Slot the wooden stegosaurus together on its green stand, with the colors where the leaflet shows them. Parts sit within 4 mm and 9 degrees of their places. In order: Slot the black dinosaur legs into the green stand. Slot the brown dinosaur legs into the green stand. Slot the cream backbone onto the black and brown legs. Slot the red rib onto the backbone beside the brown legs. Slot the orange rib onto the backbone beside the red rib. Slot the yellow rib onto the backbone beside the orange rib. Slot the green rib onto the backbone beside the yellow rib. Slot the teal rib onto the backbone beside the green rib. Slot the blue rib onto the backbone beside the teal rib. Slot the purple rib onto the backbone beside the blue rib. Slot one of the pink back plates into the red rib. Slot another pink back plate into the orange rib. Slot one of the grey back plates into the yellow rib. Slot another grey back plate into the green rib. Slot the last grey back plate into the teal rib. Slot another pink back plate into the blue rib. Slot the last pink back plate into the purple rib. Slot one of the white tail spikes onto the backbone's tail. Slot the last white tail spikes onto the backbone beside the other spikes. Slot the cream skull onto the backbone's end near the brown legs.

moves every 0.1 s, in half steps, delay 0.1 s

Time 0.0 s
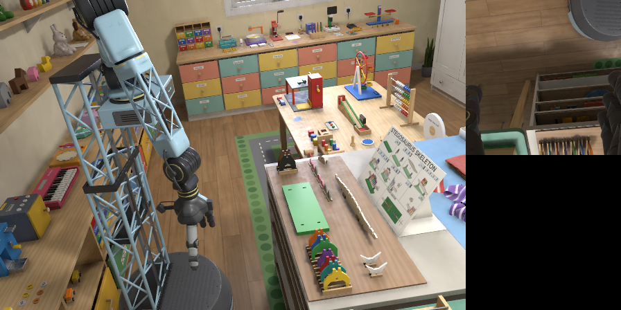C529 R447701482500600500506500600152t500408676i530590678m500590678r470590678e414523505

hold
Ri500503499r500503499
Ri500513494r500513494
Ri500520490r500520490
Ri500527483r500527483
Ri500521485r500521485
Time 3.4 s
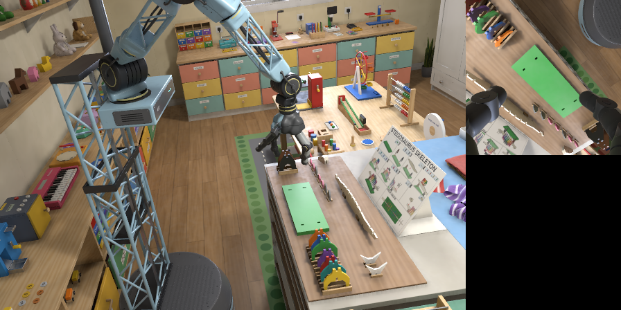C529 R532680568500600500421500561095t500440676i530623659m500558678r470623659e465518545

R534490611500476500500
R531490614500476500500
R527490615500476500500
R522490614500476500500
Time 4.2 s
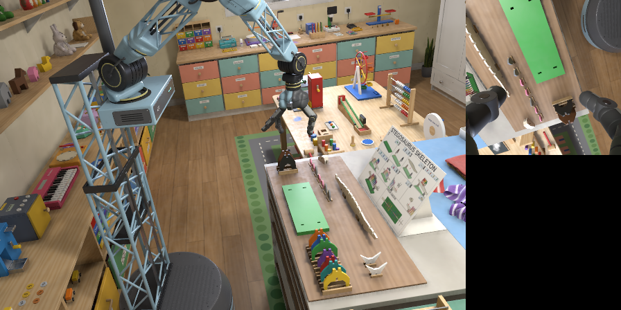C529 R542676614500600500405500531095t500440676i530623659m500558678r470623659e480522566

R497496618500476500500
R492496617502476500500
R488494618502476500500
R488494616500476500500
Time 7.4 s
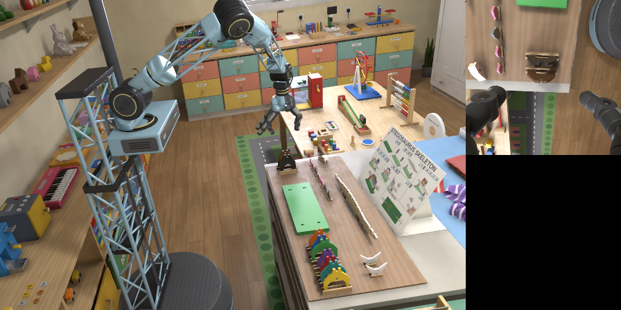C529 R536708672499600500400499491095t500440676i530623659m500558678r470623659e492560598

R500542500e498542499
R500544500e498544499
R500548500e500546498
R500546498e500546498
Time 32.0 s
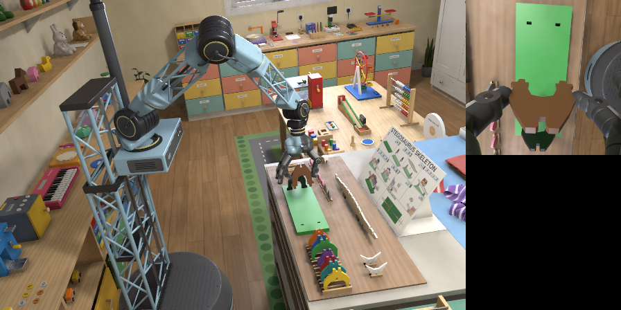C529 R544723589501598480400500492075t500448676i530594676m500546678r470595677e476569565

R510520392491502498500
R510544407
R507568430496500499500
R505582462e533554485
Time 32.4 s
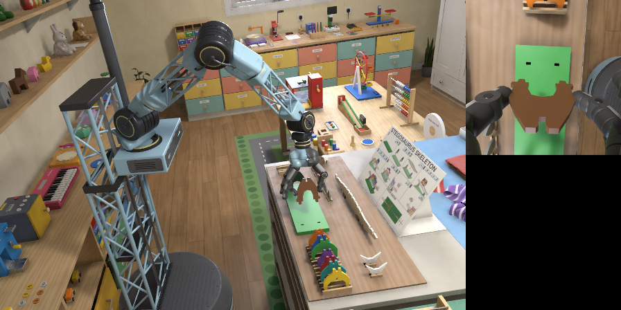C529 R545731570501597476400500493075t500448676i530594676m500546678r470595677e477574558

R503578487e536552497
R500558500e530540503
R499538504
R499518502
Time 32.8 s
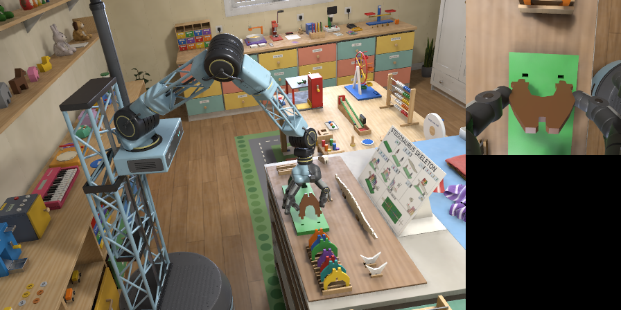C529 R546744568502597476400500493075t500448676i530594676m500546678r470595677e483582558

hold
hold
hold
R500500498
R501504496498500500500
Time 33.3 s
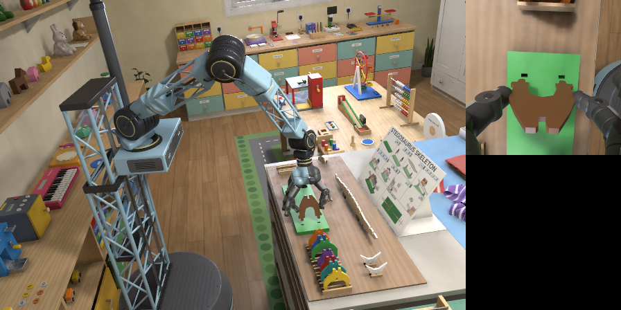C529 R546745568502597476400500493075t500448676i530594676m500546678r470595677e483583558

R500508492
R500510492
R500508492498500500500
R500508494
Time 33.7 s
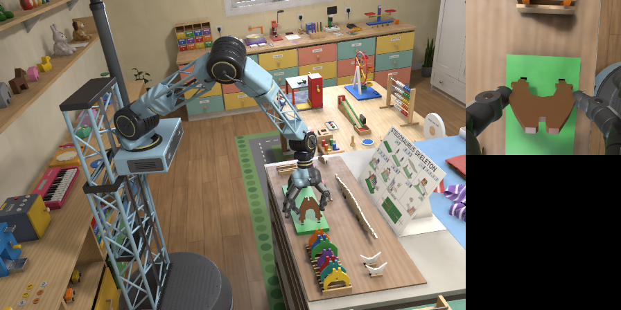C529 R546746566502597474400500493075t500448676i530594676m500546678r470595677e484584558

R501508498
R500508500
R500506500
R499504504
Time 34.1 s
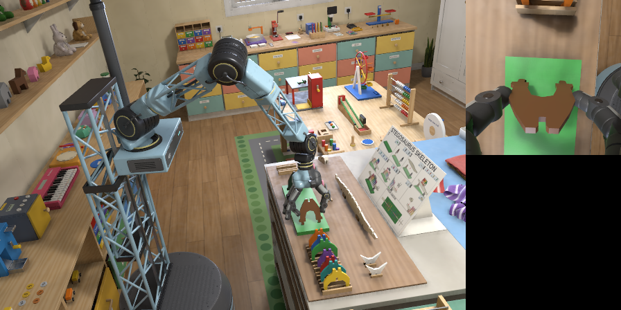C529 R546748566501597474400500493075t500448676i530594676m500546678r470595677e485585558

R500502506
R499502504504500501500
R500500498511500501500
R500500490517500502500
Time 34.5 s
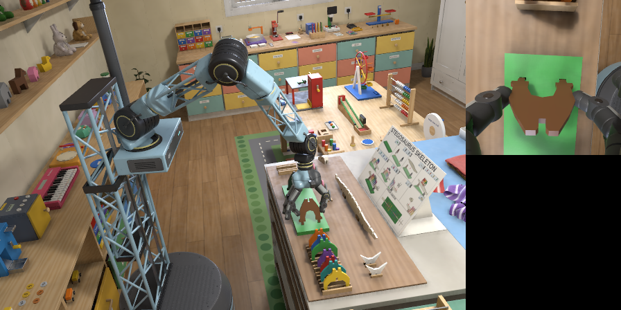C529 R546748567501597477400499493075t500448676i530594676m500546678r470595677e484586556

R501500487519500501500
R501504487519500501500
R501506487519500501500
R500506485517500502500
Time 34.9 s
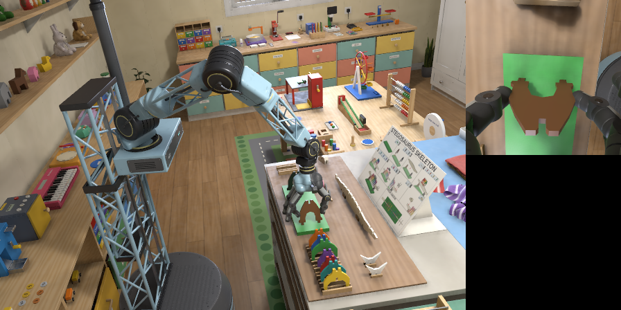C529 R546749565500599489400499493075t500448676i530594676m500546678r470595677e480589545

R500506485515500500500
R500508492515500500500
R500510494
R501508496
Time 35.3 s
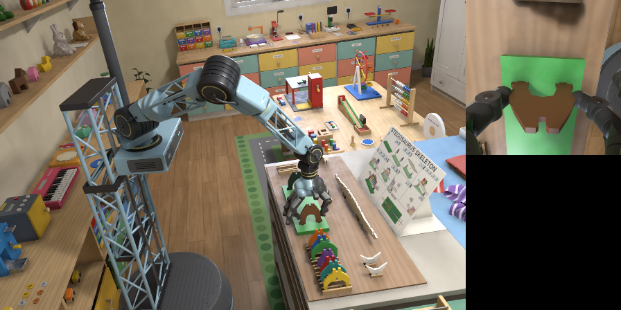C529 R546750563499600498400499493075t500448676i530594676m500546678r470595677e476593536

R500506500
hold
hold
R500502500
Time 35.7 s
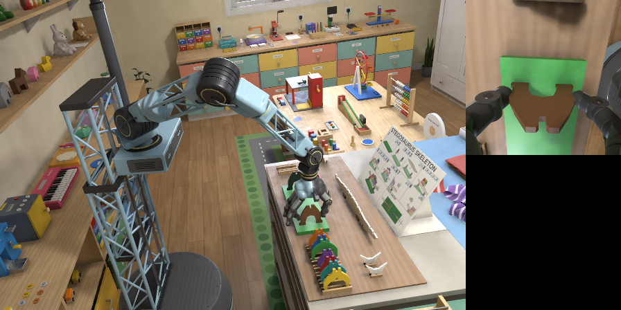C529 R546751562499600498400499493075t500448676i530594676m500547678r470595677e476594536

hold
Rt500511499m500483498
Rt500499500m500499500
Rm500501500
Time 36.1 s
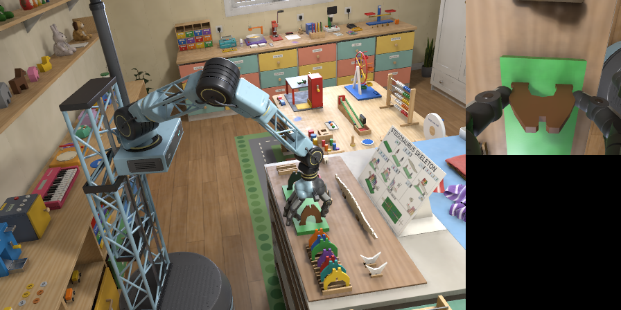C529 R546751563499600498400499493076t500448676i530594676m500547678r470595677e476594536

hold
Rt500499500
Rt500498500i500502499m500501500r500502499
Rt500495501i500504498m500504500r500504498
Rt500494501
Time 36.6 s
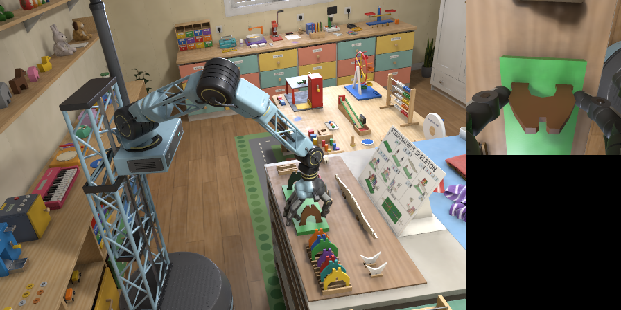C529 R546751563499600498400499493082t500445676i530596675m500550678r470596676e476594536

Ri500507497m500504500r500507496
Rt500493500i500516491m500505500r500516491
Rt500493499i500516491m500508500r500519488
Rt500494499i500514491r500517488
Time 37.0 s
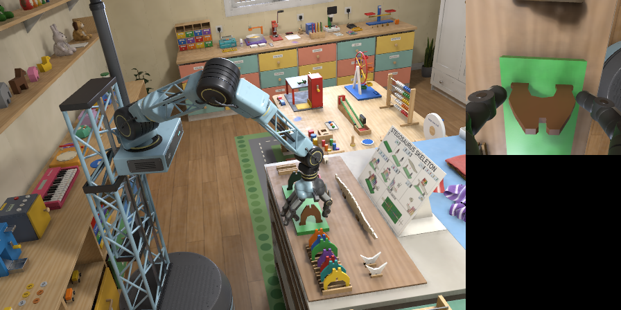C529 R546751563499600498400499493096t500437677i530610668m500556678r470611667e476594536

Ri500511492r500512491
Ri500509493r500508494
R500496500t500501500i500507494
R500476500t500502500r500501499
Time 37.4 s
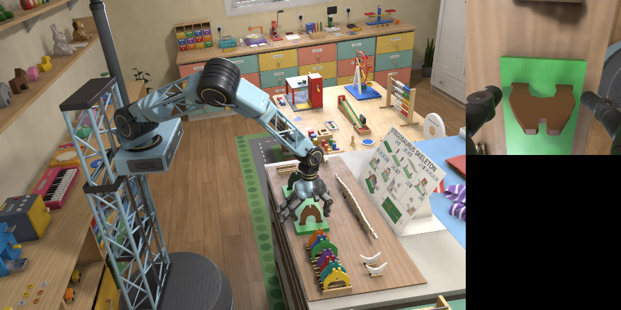C529 R546751563499600498400499493102t500434676i530622659m500560678r470624658e476594536

R500450500t500504500i500503498m500498500r500501499
R503422503t500507500m500494500
R512412507t500510500m500491500
R542428520500500502500t500511500m500489500
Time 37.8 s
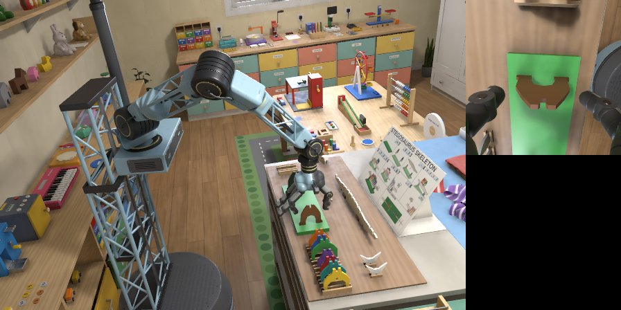C529 R547738563500600498400500493091t500440676i530625656m500555678r470623659e472585537

R575458537501500504500m500489500
R599492547501500506500t500506500m500489500e554556528
R604512552501498506500t500506500m500489500
R601522549t500508500m500488500
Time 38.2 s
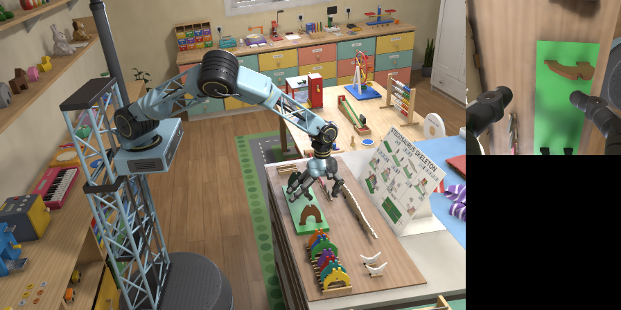C529 R564734571496600499400496493069t500449676i530625657m500542678r470623659e480593542

R603522550500498502500t500510500m500488500
R603522550500500502500t500511500m500488500
R601522549500500502500t500512500m500489500
R589520544t500512500m500494500
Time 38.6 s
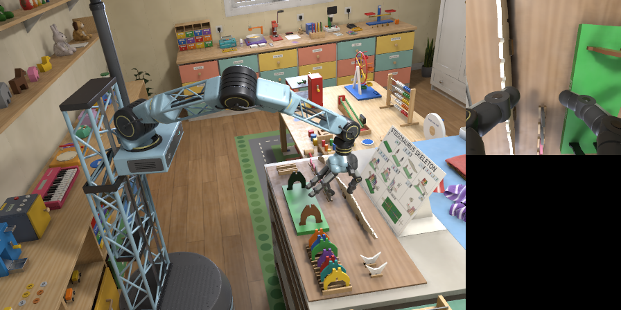C529 R585738581493600499401493492043t500461676i530625657m500527678r470623659e493610554

R573518537500500500500t500512500m500495500
R547516521t500512500m500496500
R523518509t500502499i500499501m500495499r500501499
R504512501t500507497i500496503m500485495r500499501
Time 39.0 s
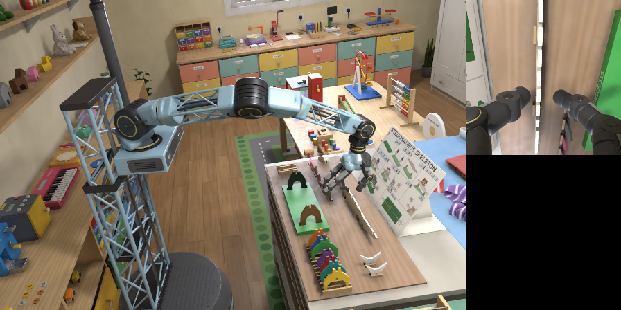C529 R595741586492600500401492492025t500473676i530625657m500521678r470623659e500620562

R500506502t500503500i500499500m500499500r500502498
Rt500502500i500501499m500499500r500502498
Rt500508498i500497503m500491497r500499501
Rt500500501i500502499m500504502r500502498
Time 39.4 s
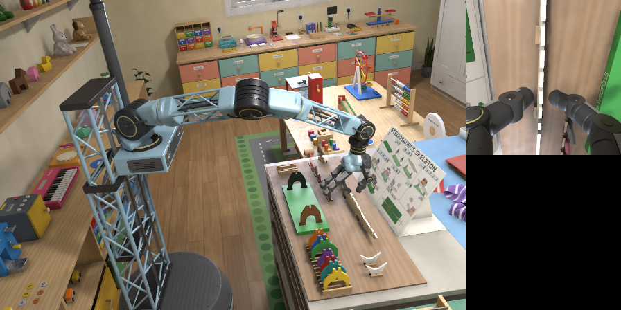C529 R595742586493600499401493492015t500476675i530623658m500514676r470622660e500620562

R500508498t500501500i500500499m500501500
R500528498500498500500t500498502i500503498m500509503r500504497
R500546498r500504496
R500554500r500502498
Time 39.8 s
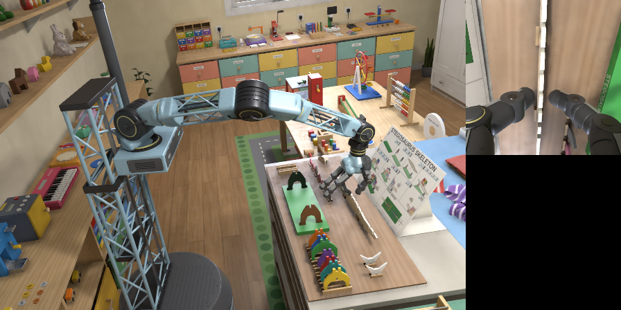C529 R595747586493600499401493491019t500477676i530624657m500519678r470624658e501624563

R500546500r500501499
R500534500
R500520498
hold
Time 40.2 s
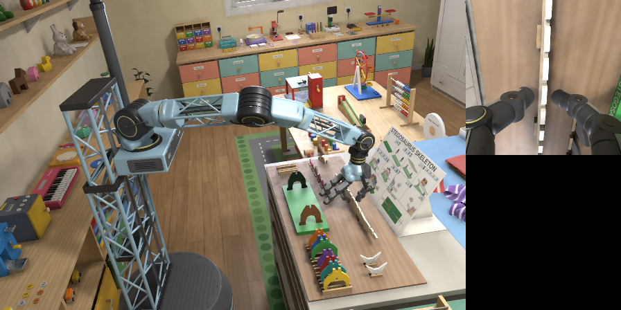C529 R595755586493600499401493491021t500476676i530625657m500521678r470625657e502629564

hold
Rt500503500m500498500
Rt500506500m500495500
Rm500495500
Rt500506500m500495500
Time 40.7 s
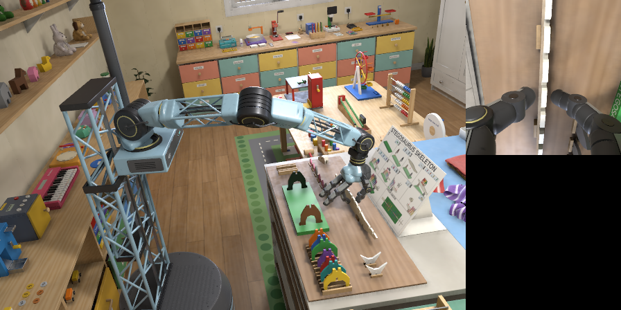C529 R595755586493600499401493491015t500480676i530625657m500518678r470625657e502629563

Rt500506500m500495500
Rt500506500m500495500
Rt500506500m500494500
Rt500501499m500499499
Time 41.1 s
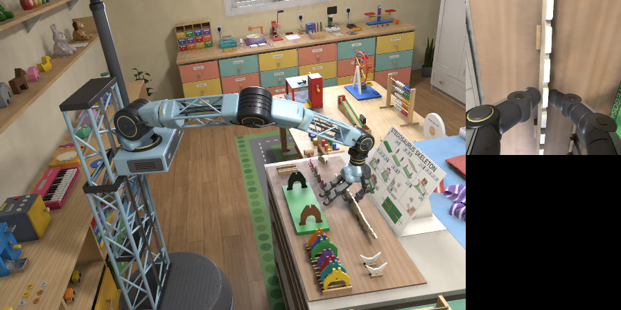C529 R595755586493600499401493491004t500486676i530625657m500513679r470625657e502629563

Rt500511495i500497503m500482492r500497503
Rt500522488i500493506m500467480r500493506
R500496500t500529483i500493506m500457471r500493506
R500478500i500492506m500458472r500492506e496490493
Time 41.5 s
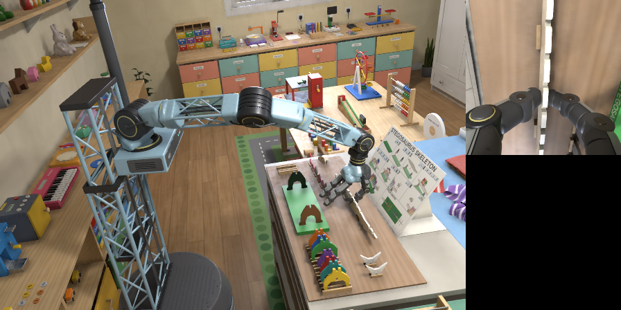C529 R595755586493600499401493491000t500488675i530620661m500510677r470620661e502629563

R500454500t500528484i500492506r500492506e491472490
R496424501500502500500i500492506r500492506e487448489
R490402502500506500500i500492505r500492505e483430488
R481392505500516500500i500492505r500492505
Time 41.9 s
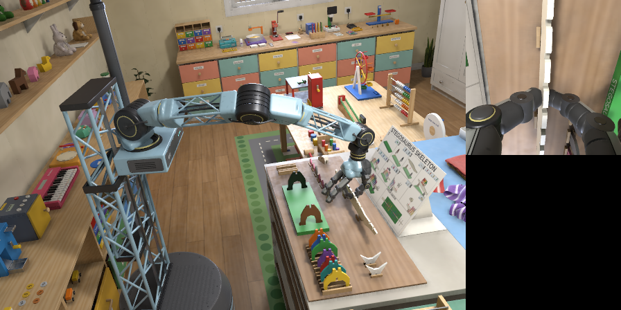C529 R595744586493600499401493492000t500488675i530611668m500510677r470611668e499619561

R468396504500526500500i500492505r500492505
R456418507500534502500i500492505r500492504
R449446509500538502500i500493504
R447472509500542502500
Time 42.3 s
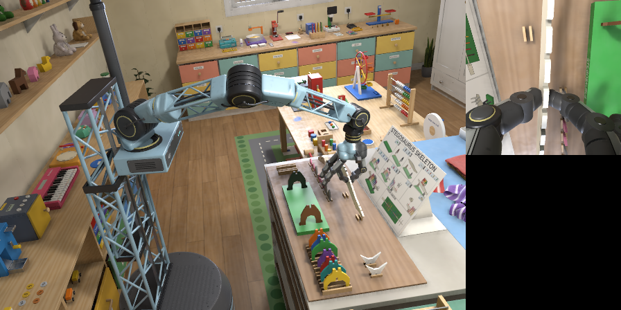C529 R588726587494600500401494511000t500488675i530601674m500510677r470601674e493602558

R446486507500542502500r500495502
R447490509500542502500
R449492509500542502500
R449492509500542502500
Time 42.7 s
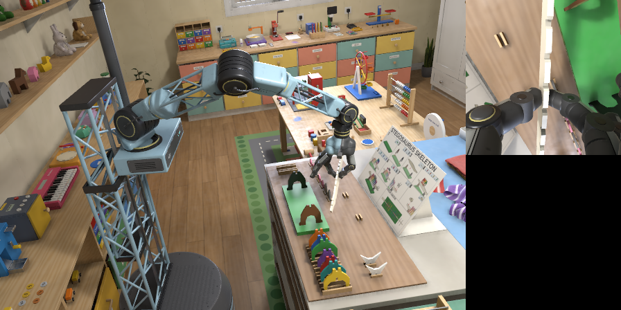C529 R578723589494600502408494539000t500488675i530598675m500510677r470595676e487591557

R449492509500542502500
R446492507500542502500
R449490509500540502500
R452492508500540502500
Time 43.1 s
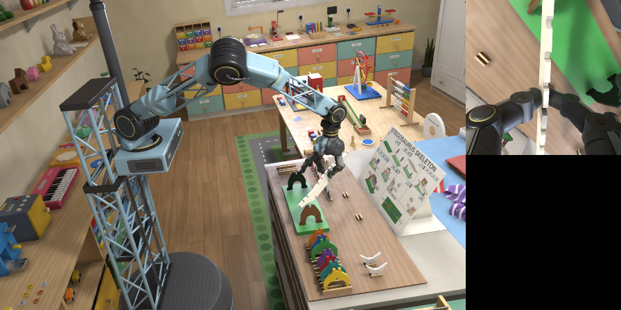C529 R567721591495600504424494565000t500488675i530598675m500510677r470595676e482581558

R457492509500540500500
R459494508500542500500
R460492506500542500500
R465494507500542502500
